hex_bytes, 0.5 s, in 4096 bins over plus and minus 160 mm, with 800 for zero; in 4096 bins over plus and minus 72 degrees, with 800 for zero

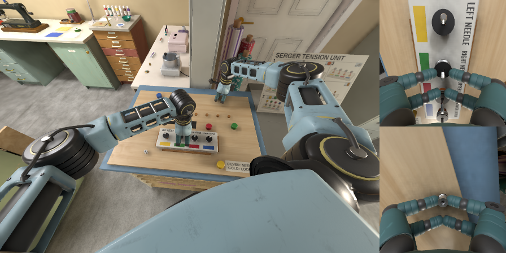R 188 555 566, 0 100 0, 43 0 90, 9, tips 19 -12 107, 19 13 108, -19 7 104, -19 -6 104. L -24 510 281, 0 100 0, 9 0 100, 17, tips 19 17 109, 19 -17 109, -19 -11 106, -19 11 106. Base. Head -27 56. Camera 563, 0 83 56, 100 0 0

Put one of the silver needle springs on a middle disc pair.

85C63B6BC8028007C4FFF8007F381980082382C8008278368007DA8368127F76F880380081DC8180083880C8007B380D80079381D800865814800800800800800
